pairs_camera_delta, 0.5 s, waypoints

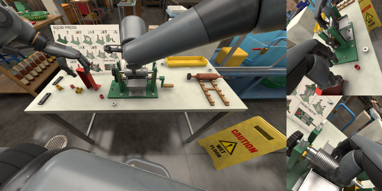R -44 -131 495, 2 65 76, -2 -76 65, 33, tips 17 22 123, 26 71 125, 6 71 124, -15 71 121. L -291 -103 438, 0 64 77, -90 33 -27, 32, tips 16 -22 123, 26 -71 125, 6 -71 125, -15 -71 121. Base. Head 14 50. Camera 1240, 0 -64 -77

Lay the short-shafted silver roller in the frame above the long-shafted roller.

R: position x=+1 y=+2 z=+2 rotation rx=+0.1 ry=+0.3 rz=-0.3 grip=-15 thumb thumb_x=+5 thumb_y=+43 thumb_z=-19 index index_x=-2 index_y=-27 index_z=-9 middle middle_x=+0 middle_y=-14 middle_z=-5 ring ring_x=+0 ring_y=-6 ring_z=-1 | L: position x=+0 y=+0 z=-1 grip=+1 thumb thumb_x=+0 thumb_y=+0 thumb_z=+0 index index_x=+0 index_y=-1 index_z=+0 middle middle_x=+0 middle_y=+0 middle_z=+0 ring ring_x=+0 ring_y=+0 ring_z=+0 | base forward=+0 left=+0 turn_left=+0.0
